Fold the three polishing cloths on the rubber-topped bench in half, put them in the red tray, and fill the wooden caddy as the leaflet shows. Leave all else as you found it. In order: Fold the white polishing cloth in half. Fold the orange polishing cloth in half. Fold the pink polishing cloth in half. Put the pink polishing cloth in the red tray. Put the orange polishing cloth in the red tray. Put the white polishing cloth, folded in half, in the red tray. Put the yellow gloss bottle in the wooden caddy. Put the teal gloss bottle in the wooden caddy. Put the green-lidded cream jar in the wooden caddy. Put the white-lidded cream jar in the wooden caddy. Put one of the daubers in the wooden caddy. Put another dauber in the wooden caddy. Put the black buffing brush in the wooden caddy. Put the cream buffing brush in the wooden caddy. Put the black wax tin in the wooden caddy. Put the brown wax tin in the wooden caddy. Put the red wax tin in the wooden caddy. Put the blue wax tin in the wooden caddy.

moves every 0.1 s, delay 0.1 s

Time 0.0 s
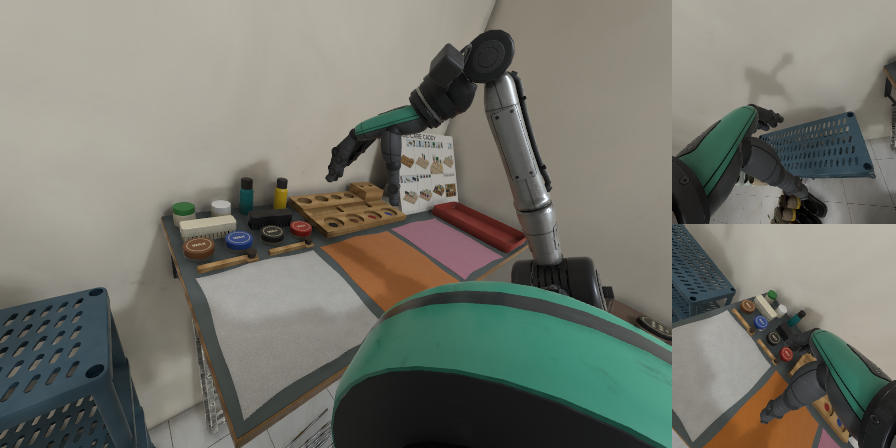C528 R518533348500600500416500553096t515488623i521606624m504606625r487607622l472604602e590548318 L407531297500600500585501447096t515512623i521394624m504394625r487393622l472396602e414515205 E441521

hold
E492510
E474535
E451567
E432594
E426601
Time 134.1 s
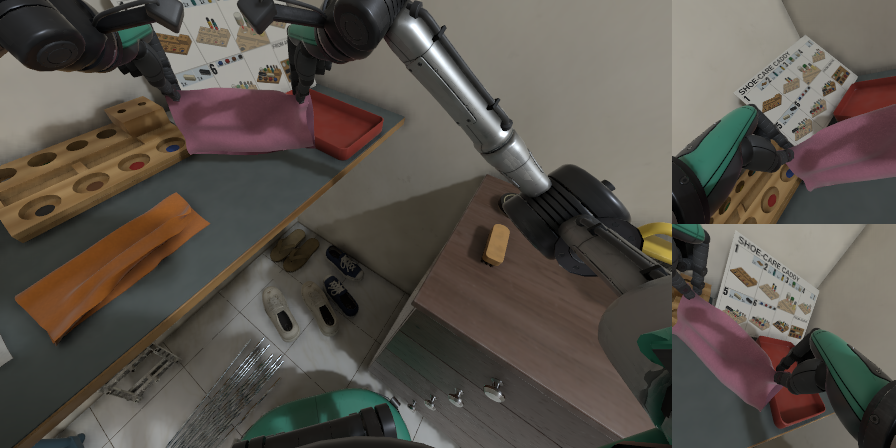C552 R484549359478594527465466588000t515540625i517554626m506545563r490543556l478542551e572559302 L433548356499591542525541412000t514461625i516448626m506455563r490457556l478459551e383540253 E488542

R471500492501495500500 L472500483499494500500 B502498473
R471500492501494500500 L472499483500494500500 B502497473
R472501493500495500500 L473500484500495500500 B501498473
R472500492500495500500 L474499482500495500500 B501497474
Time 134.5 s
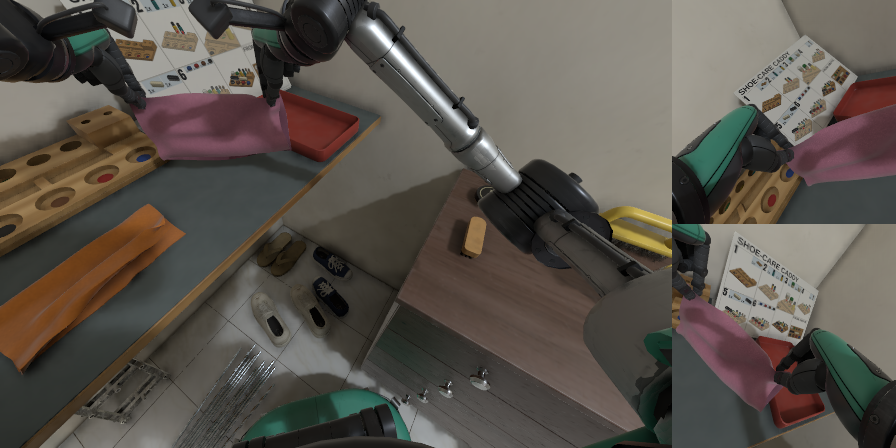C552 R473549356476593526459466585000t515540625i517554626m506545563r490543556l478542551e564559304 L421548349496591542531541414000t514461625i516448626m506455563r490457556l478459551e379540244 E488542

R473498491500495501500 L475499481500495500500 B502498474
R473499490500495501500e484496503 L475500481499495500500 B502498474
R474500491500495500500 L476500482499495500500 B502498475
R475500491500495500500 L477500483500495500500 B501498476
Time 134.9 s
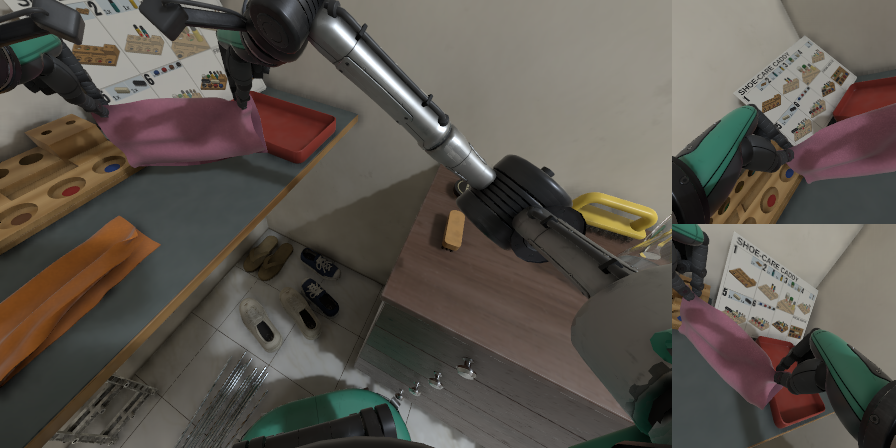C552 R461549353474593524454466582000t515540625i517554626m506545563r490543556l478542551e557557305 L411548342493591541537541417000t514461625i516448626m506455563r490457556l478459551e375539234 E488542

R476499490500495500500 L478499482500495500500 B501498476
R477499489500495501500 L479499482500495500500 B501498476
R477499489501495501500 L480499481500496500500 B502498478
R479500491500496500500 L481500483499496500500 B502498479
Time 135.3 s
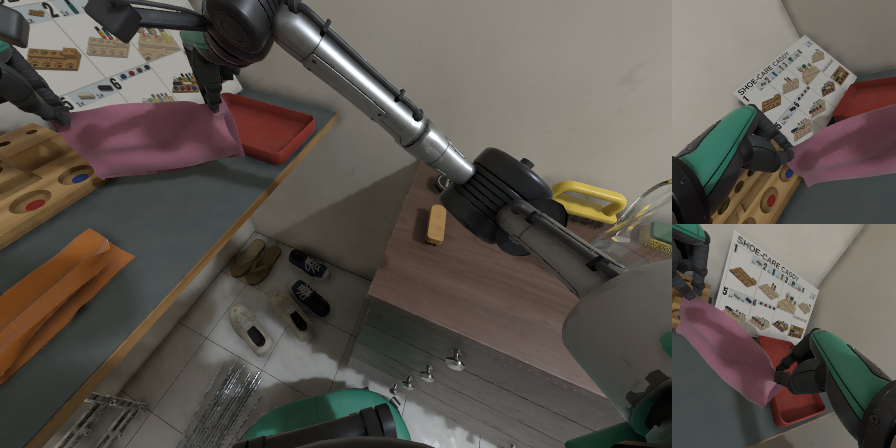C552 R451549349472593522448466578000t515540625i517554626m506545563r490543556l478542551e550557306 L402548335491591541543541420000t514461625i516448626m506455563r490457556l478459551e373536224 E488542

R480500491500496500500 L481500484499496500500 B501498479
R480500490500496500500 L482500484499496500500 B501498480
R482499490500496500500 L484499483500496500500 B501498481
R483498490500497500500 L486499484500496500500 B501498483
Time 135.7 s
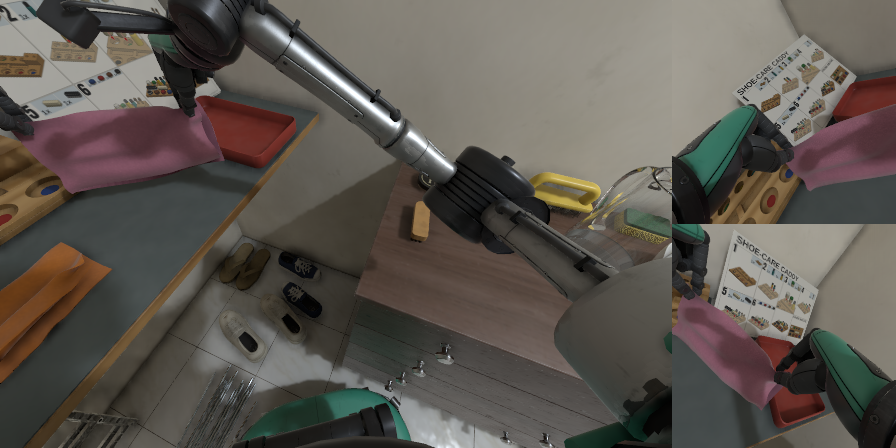C552 R443549345471593521443466575000t515540625i517554626m506545563r490543556l478542551e544556305 L394548328488591540547541422000t514461625i516448626m506455563r490457556l478459551e372534215 E488542

R484500492500497500500 L486500486500496500500 B501499483
R485500492500497501500 L487500487500497500500 B501499484
R486500492500497501500 L488500487500498500500 B501499485
R488500492500497500500 L489500488500498500500 B501498487
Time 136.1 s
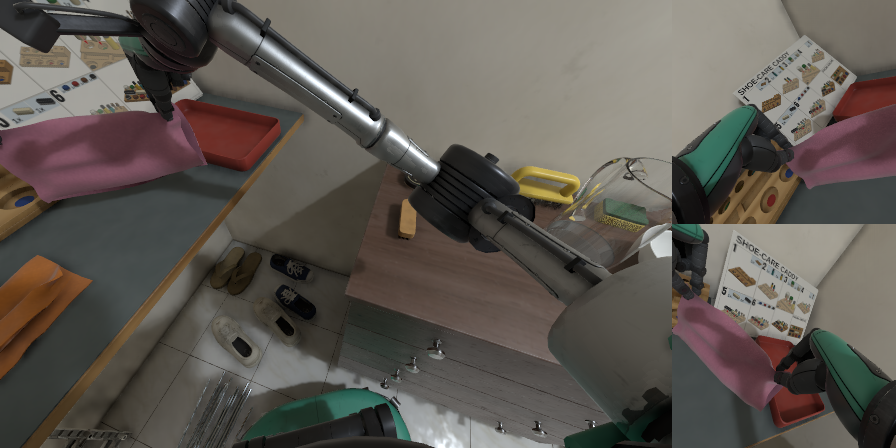C552 R437549342470593519440466573000t515540625i517554626m506545563r490543556l478542551e540555305 L389548323487591540551541424000t514461625i516448626m506455563r490457556l478459551e373531208 E488542

R490499492 L491499489500497500500 B501499488
R490499493501498500500 L492499491 B501499489
R491500495500498500500e496496500 L493500492500498500500 B501499491
R492500495500498500500 L493500492 B501499492
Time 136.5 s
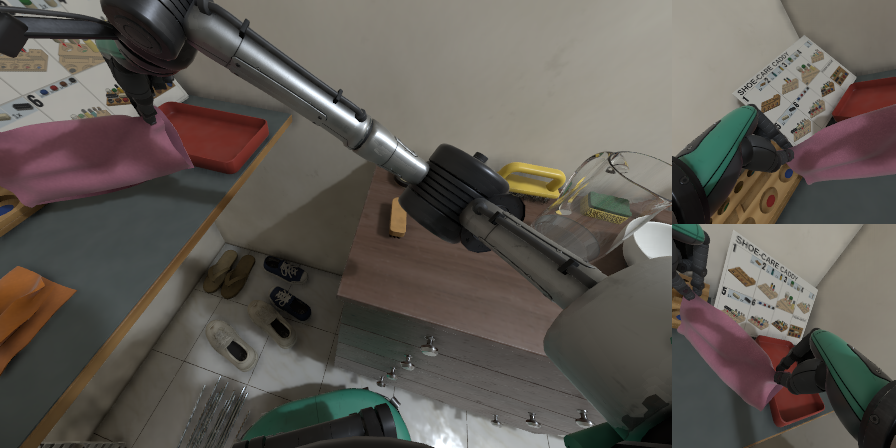C552 R433549339470593519438466571000t515540625i517554626m506545563r490543556l478542551e536555304 L385548319486591539553541426000t514461625i516448626m506455563r490457556l478459551e373530203 E488542

R494499496 L495500494 B500500493
R496499497 L496499495500499500500 B500500494
R496499497500499500500 L496499495 B500499496
L498499497500499500500
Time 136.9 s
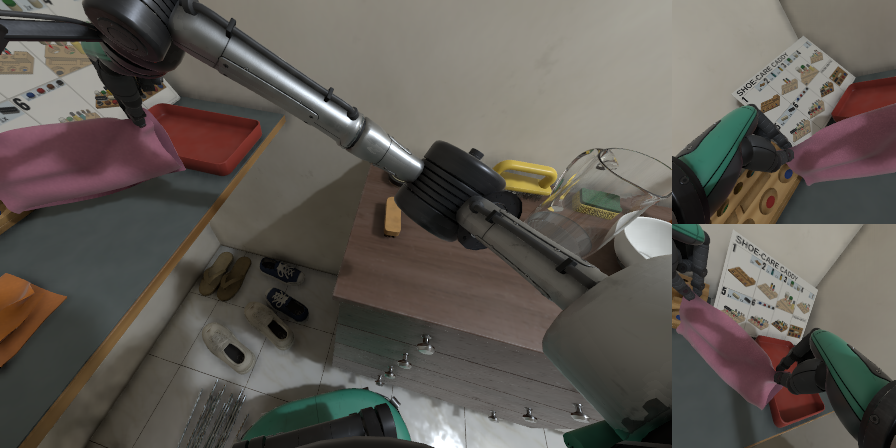C552 R430549338469593518437466570000t515540625i517554626m506545563r490543556l478542551e535554304 L383548317485591539554541427000t514461625i516448626m506455563r490457556l478459551e374529200 E488542

R499500500 L500500499
hold
hold
R500499499
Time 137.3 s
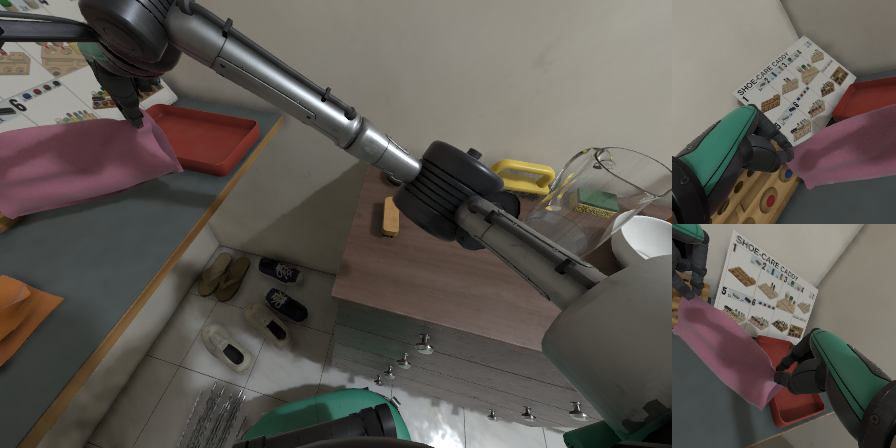C552 R429549338469594518436466569000t515540625i517554626m506545563r490543556l478542551e534553304 L382548316485591539555541427000t514461625i516448626m506455563r490457556l478459551e374528199 E488542

hold
hold
L500499500
hold
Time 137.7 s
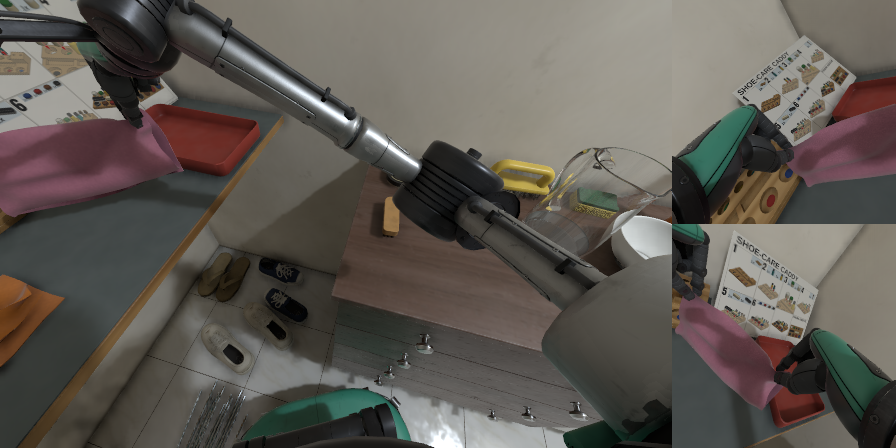C552 R429549337469594518436466569000t515540625i517554626m506545563r490543556l478542551e534553304 L382548316485591539555541427000t514461625i516448626m506455563r490457556l478459551e374528199 E488542

hold
hold
hold
hold
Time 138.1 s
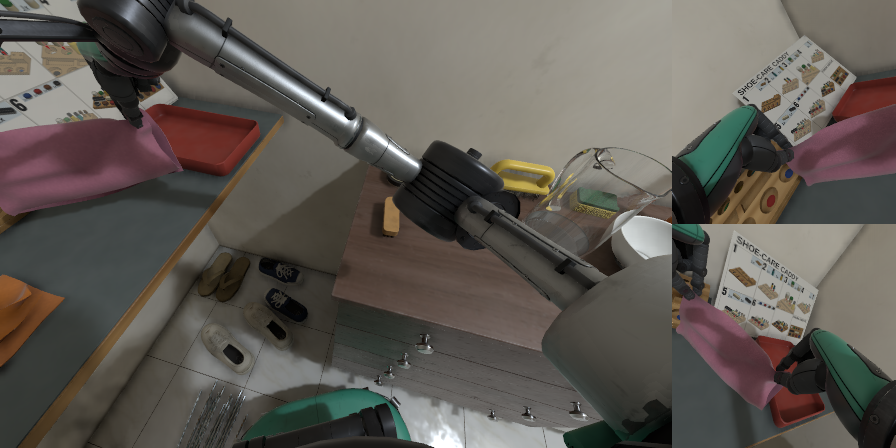C552 R429549337469594518436466569000t515540625i517554626m506545563r490543556l478542551e535553304 L382548316485591539555541427000t514461625i516448626m506455563r490457556l478459551e374528199 E488542

E505498
E525489
E555475
E583462
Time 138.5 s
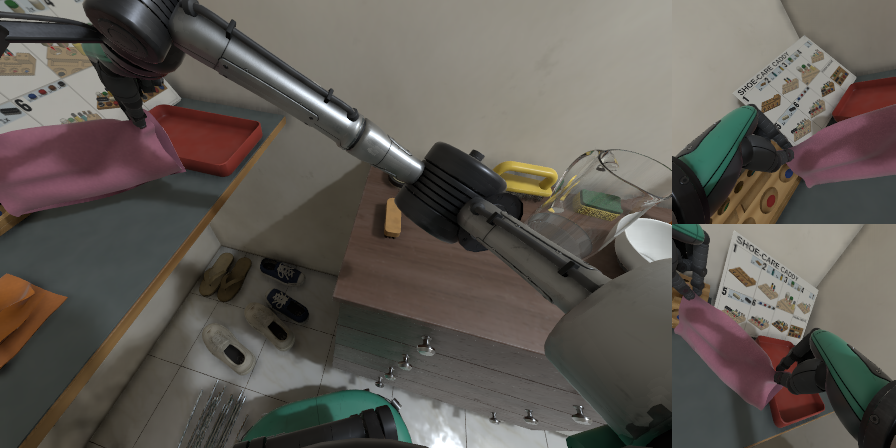C551 R431549339470594518438466571000t515540625i517554626m506545563r490543556l478542551e536554303 L384548318485591540553541426000t514461625i516448626m506455563r490457556l478459551e373529201 E489541

E595456
E584462
E555475
hold
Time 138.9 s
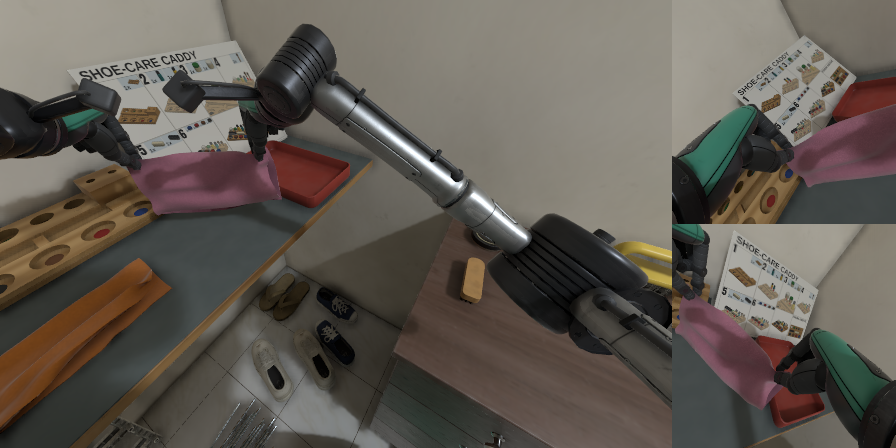C541 R475552354478594528467466588000t515540625i517554626m506545563r490543556l478542551e560557283 L424552352501591542523541412000t514461625i516448626m506455563r490457556l478459551e372532247 E511532

hold
hold
hold
hold
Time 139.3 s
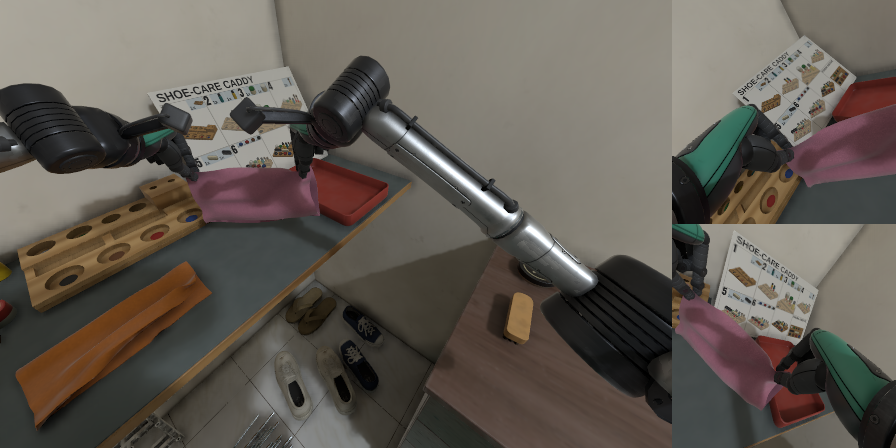C540 R483553355480594529473466590000t515540625i517554626m506545563r490543556l478542551e564558279 L431552356503591542518541410000t514461625i516448626m506455563r490457556l478459551e373533254 E514530

hold
R500499500 L500499500
R500498499e499501502 L500498499e500503500
Re499504505 Le500508501
R500499500e498508508 Le501514503
Re498510510 Le501518504
Re497511510 L500498501e501520505
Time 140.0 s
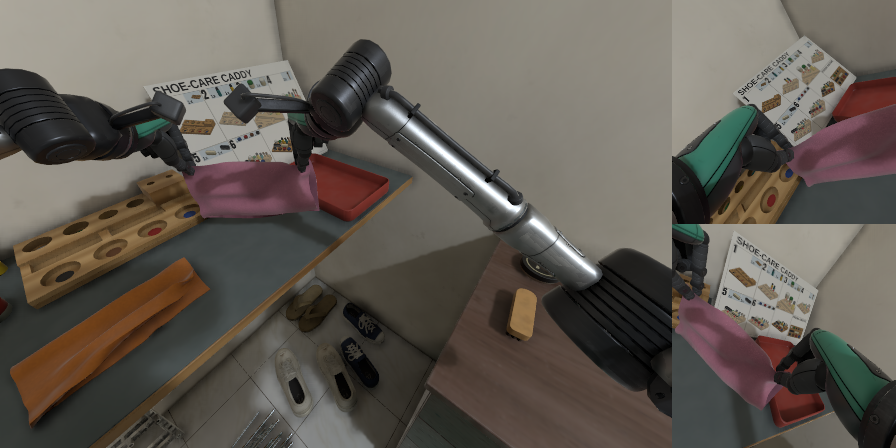C541 R482548353480594529473466590000t515540625i517554626m506545563r490543556l478542551e563556280 L431548354503591542518541410000t514461625i516448626m506455563r490457556l478459551e373533253 E514530

Re497511510 Le502520506
R500498499e497510509 L500499500e502518506
R500500499e498509508 Le501515506
R500500500e499506505 L500500500
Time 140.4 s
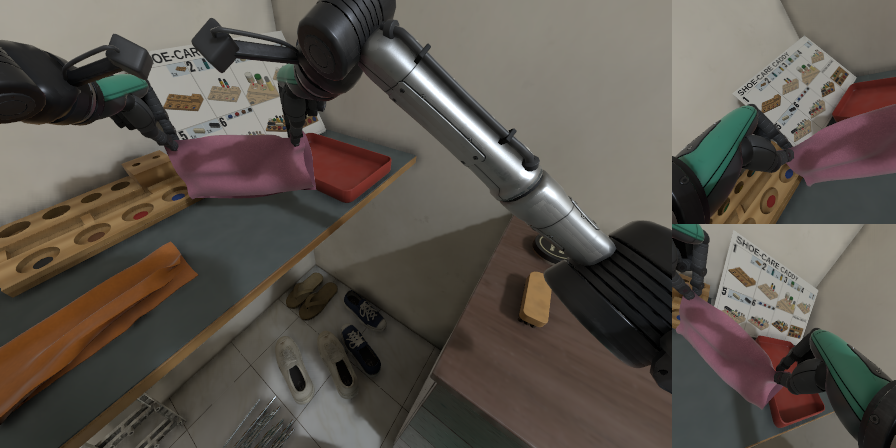C543 R481539349480594529473466590000t515540625i517554626m506545563r490543556l478542551e560551279 L430539349503591542518541410000t514461625i516448626m506455563r490457556l478459551e373531251 E514530

R500500500
hold
hold
hold
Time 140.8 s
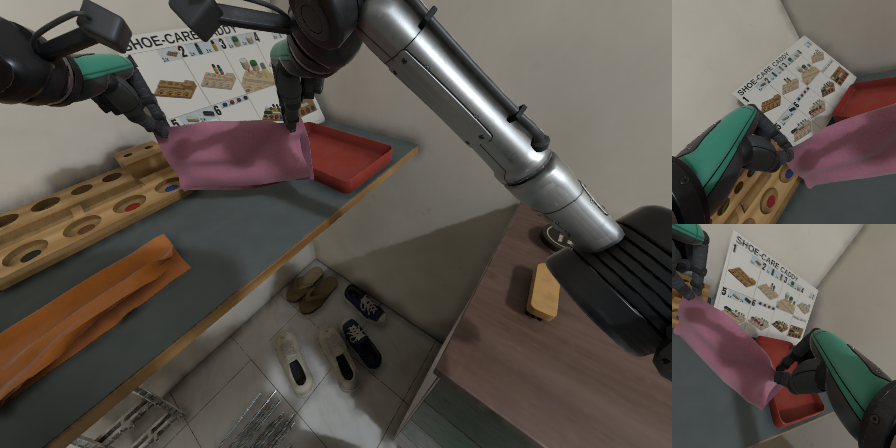C544 R481536347480593529472466590000t515540625i517554626m506545563r490543556l478542551e560549279 L429536348503591542518541411000t514461625i516448626m506455563r490457556l478459551e372529250 E514530

hold
hold
hold
hold
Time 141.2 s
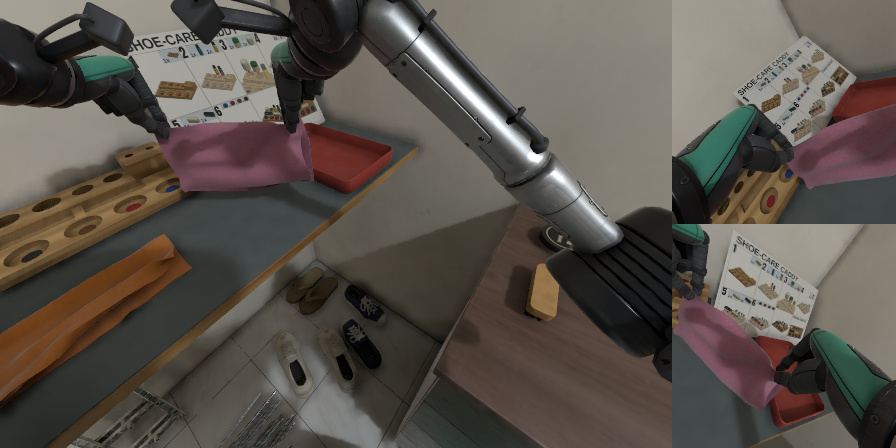C544 R481537348480594529472466590000t515540625i517554626m506545563r490543556l478542551e560549279 L429536348503591542518541410000t514461625i516448626m506455563r490457556l478459551e372530250 E514530

hold
hold
hold
hold
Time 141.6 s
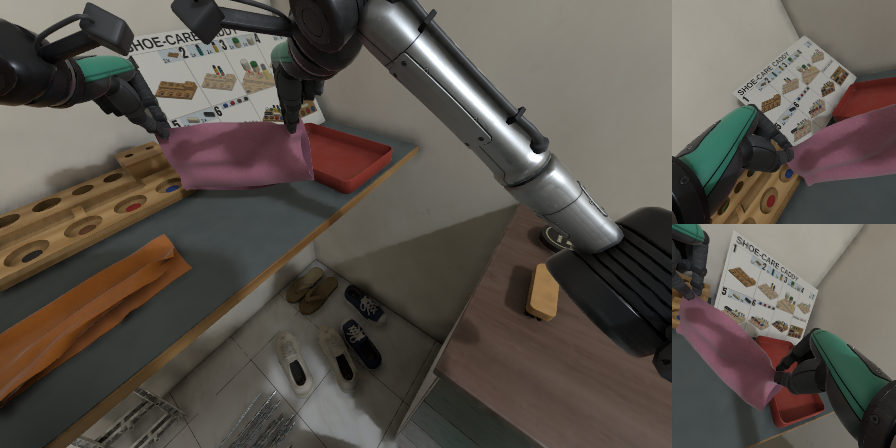C544 R481537348480594529472466590000t515540625i517554626m506545563r490543556l478542551e560549279 L429536348503591542518541410000t514461625i516448626m506455563r490457556l478459551e372530250 E514530

R502500501500502500500 L502500505500502500500
R503500503500504500500e504494501 L504500511500504500500
R505500505500506500500e506490501 L506501519499507500500
R507501507500508500500e505490501 L508501524499509500500
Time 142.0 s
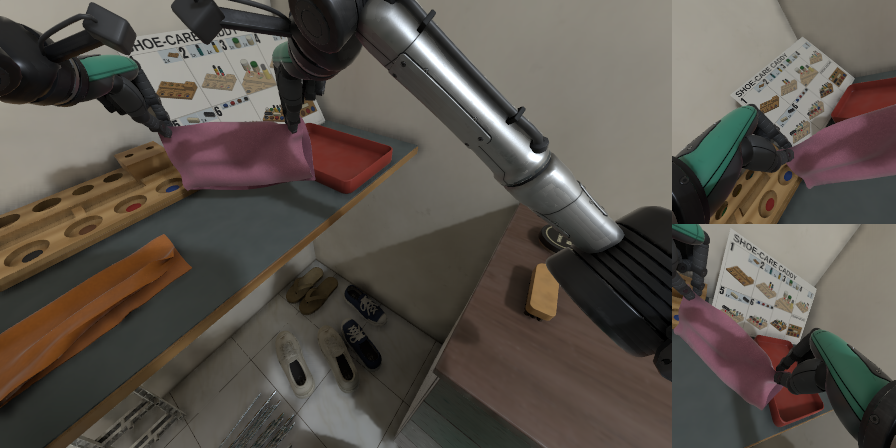C544 R482537348481593530476466591000t515540625i517554626m506545563r490543556l478542551e561547279 L430536351505591542515541410000t514461625i516448626m506455563r490457556l478459551e373531253 E514530

R508500507500509500500e501493501 L509501527499510500500
R508501507500509500500e499495501 L510502527500510500500
R507501507500509500500e499493501 L510502526500510500500
R507501508500509500500e500491501 L511501525500510500500
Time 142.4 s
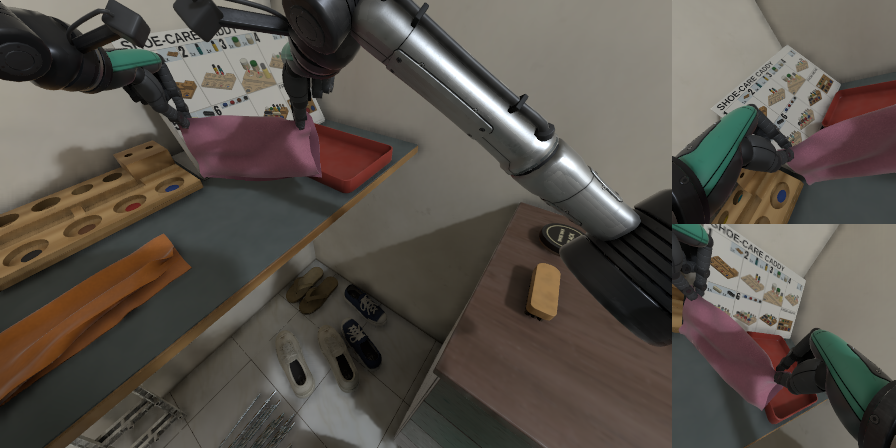C544 R485537351484594532487466593000t515540625i517554626m506545563r490543556l478542551e561544279 L434537362510591539502539408000t514461625i516448626m506455563r490457556l478459551e376534262 E514530

R507501508500509500500e501490501 L511501525499510500500
R508501508500509499500e500490501 L512501525499509500500
R507501507500509499500e498492501 L513501525500509500500
R507501507500509500500e497494501 L514501524500510500500
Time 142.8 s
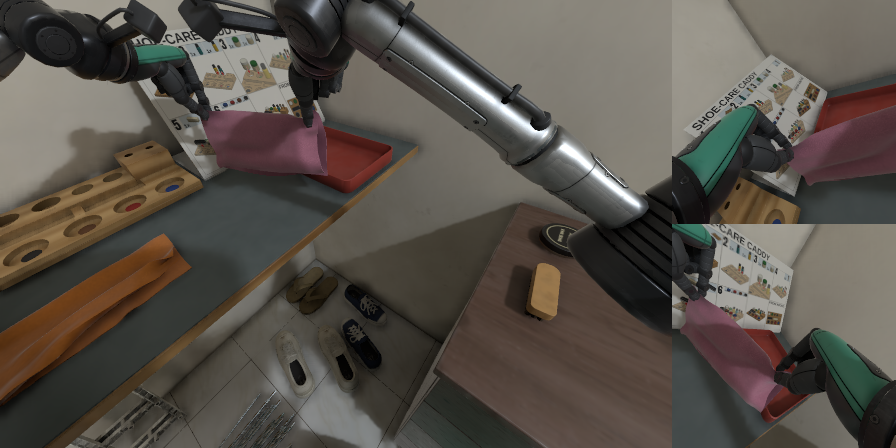C544 R487537354488594533497466594000t515540625i517554626m506545563r490543556l478542551e562541280 L438537371514592536491537408000t514461625i516448626m506455563r490457556l478459551e380536270 E514530

R507501507500509500500e496494501 L514501524500509500500
R507501508500509500500e495491501 L515501523500509500500
R507502508499509500500e495489501 L515502523499508501500
R507501508499510500500e496488500 L515502523499508500500
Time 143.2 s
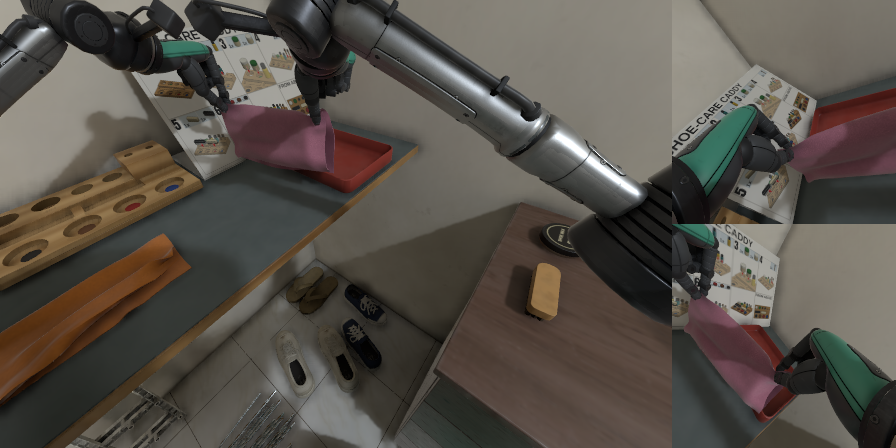C544 R491538357493594534509466594000t515540625i517554626m506545563r490543556l478542551e560538280 L444538380519592533479537409000t514461625i516448626m506455563r490457556l478459551e386539279 E514530

R507502508499510500500e494488501 L516501523500508500500
R507501508499509500500e495489500 L516501523500508500500
R507502508499509500500e495490500 L516501523500507501500
R507501507499509500500e494489500 L516501522499507500500
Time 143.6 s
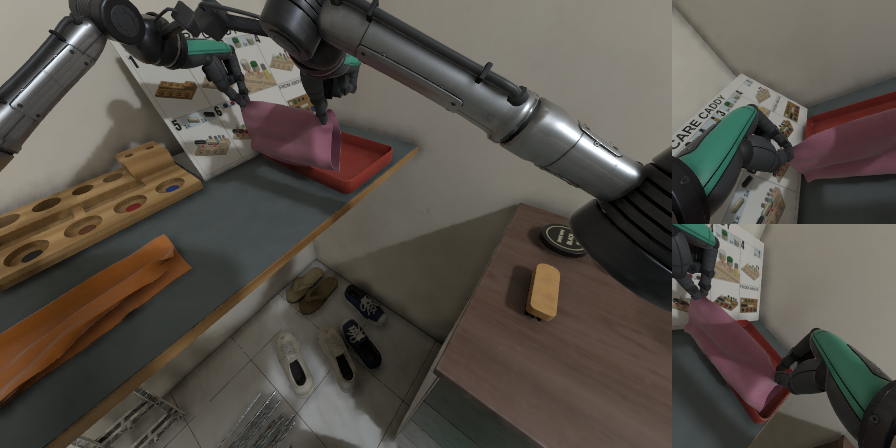C543 R494539361497594533522468592000t514540625i517554626m506545563r490543556l478542551e558533280 L452539391522593529467535412000t514461625i516448626m506455563r490457556l478459551e397540290 E514530

R505502506499508500500e496491499 L514502517499506500500
R504500505500505500500e496491500 L510500513500505500500
R502500502500503500500 L506500506
L502499502
